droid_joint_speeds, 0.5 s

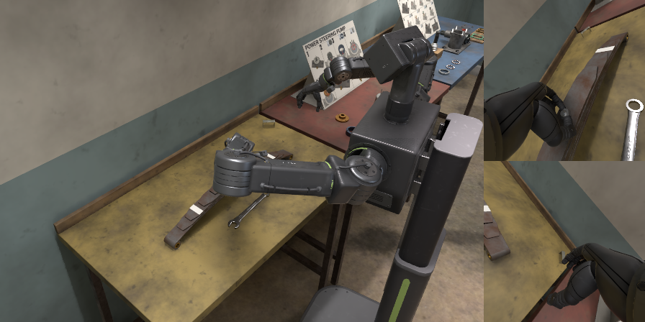R joints 120 91 -120 132 66 -60 41, 434 -326 162, 0 0 -100, 99 10 0, 58, tips 12 4 105, 18 75 105, 4 74 105, -10 75 102, -23 76 91. L joints 109 45 -125 116 66 -35 44, 495 106 101, -2 1 -100, -76 65 2, 6, tips 16 -26 90, 15 -51 92, 6 -38 52, -9 -35 47, -18 -35 43. Torso joints 741. Base. Camera -122 1065 1038, 42 -67 -61, -85 -53 1

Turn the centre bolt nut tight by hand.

[0.00, -0.01, 0.00, 0.00, 0.00, 0.00, 0.00, 0.28, 0.000, 0.000, 0.000, 0.000, 0.000, 0.000, 0.000, 0.000, 0.000, 0.000, 0.000, 0.000, 0.000, 0.000, 0.000, -0.25, 0.06, 0.30, -0.24, 0.94, -0.14, -1.53, 1.00, 0.001, 0.022, 0.014, -0.006, -0.023, 0.018, 0.000, 0.000, 0.000, 0.000, 0.000, 0.000, 0.000, 0.000, 0.000, 0.000, 0.000, 0.000, 0.000]
